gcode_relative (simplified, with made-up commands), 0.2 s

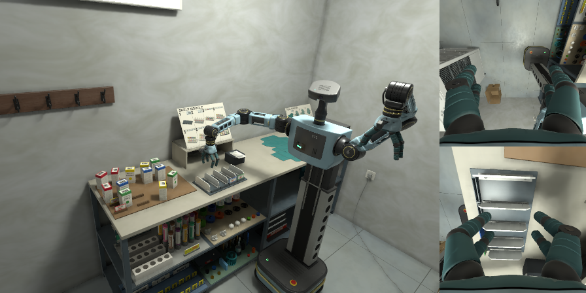R 470 -460 154, -2 1 -100, 10 -99 -1, 67, tips 19 -42 131, 19 41 131, -19 42 131, -19 -42 131. L 342 438 581, 0 0 -100, 0 -100 0, 112, tips 19 66 131, 19 -66 131, -19 -66 131, -19 66 131. Base. Camera 1420 785 969, -58 -71 -40, -79 61 6

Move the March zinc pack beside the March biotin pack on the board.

T1 G91 G1 X23.5 Y-20.0 Z-0.1 A-0.1 B-0.4 C0.6 S67.5
